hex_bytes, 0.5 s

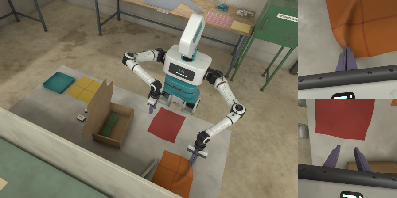R 112 1170 906, 0 100 0, -43 0 -90, 48. L 386 1301 550, -13 96 -27, -90 0 43, 3. Base. Camera 1327, 5 75 65, 100 -7 0

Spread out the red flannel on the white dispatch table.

8008008008008008009FA60C69175D800800800F98800800800
